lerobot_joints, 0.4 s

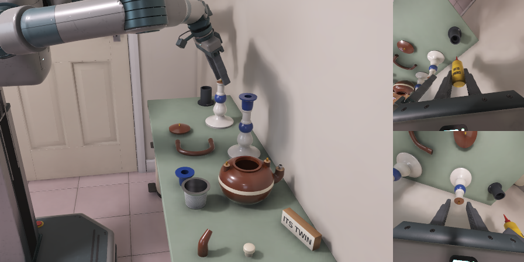R joints 105 29 -107 98 -100 64 -120, 725 -106 173, 41 10 -91, -23 97 1, 49. L joints 103 30 -97 96 -95 62 -146, 730 58 228, 40 -29 -87, 59 81 0, 33. Torso joints 766. Base. Camera 419 -1376 649, 15 87 -47, 99 -16 1
{"right_j1.pos": 105.0, "right_j2.pos": 29.2, "right_j3.pos": -107.5, "right_j4.pos": 98.3, "right_j5.pos": -100.1, "right_j6.pos": 64.0, "right_j7.pos": -119.9, "right_grip.pos": 38, "left_j1.pos": 102.7, "left_j2.pos": 30.0, "left_j3.pos": -97.5, "left_j4.pos": 96.2, "left_j5.pos": -95.5, "left_j6.pos": 62.0, "left_j7.pos": -146.4, "left_grip.pos": 26, "t1.pos": 766.3, "forward.pos": 0.0, "left.pos": 0.0, "turn_left.pos": 0.0}

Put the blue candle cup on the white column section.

{"right_j1.pos": 108.9, "right_j2.pos": 36.3, "right_j3.pos": -107.6, "right_j4.pos": 105.6, "right_j5.pos": -99.9, "right_j6.pos": 68.3, "right_j7.pos": -113.6, "right_grip.pos": 78, "left_j1.pos": 102.8, "left_j2.pos": 30.1, "left_j3.pos": -97.5, "left_j4.pos": 96.3, "left_j5.pos": -95.5, "left_j6.pos": 62.1, "left_j7.pos": -146.3, "left_grip.pos": 22, "t1.pos": 766.3, "forward.pos": 0.0, "left.pos": 0.0, "turn_left.pos": 0.0}
